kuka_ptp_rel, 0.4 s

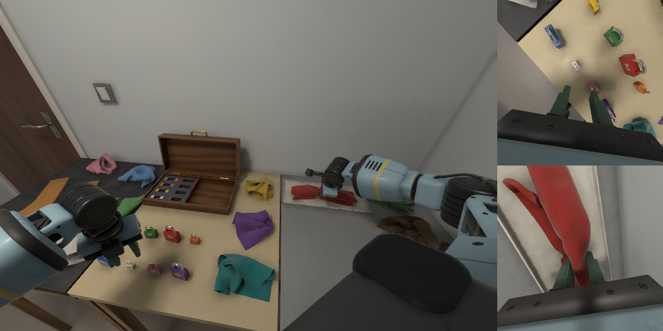R joints 64 74 -62 80 56 -55 -31, 497 -637 848, 34 -32 -89, 65 -60 47, 24. L joints 93 20 -79 84 70 -92 61, 547 88 928, 9 1 -100, 0 -100 -1, 36. Torso joints 465. Base. Head -31 34. Camera 151 -46 1401, 70 -43 -57, -52 -85 0

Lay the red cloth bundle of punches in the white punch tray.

R: PTP_REL {A1 -4.68, A2 2.83, A3 -0.87, A4 7.79, A5 -16.94, A6 4.70, A7 16.70}
R: GRIP(14.0)
